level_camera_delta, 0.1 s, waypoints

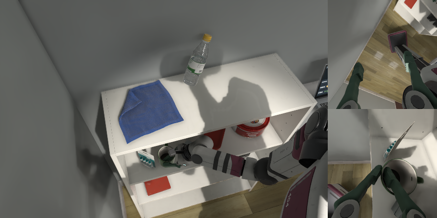R -30 995 448, -71 71 1, 1 1 100, 4. L -26 487 -78, 0 100 0, 43 0 90, 100. Camera 1802, -3 80 60, 100 4 0

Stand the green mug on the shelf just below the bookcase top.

R500500500500500500514 L501500500
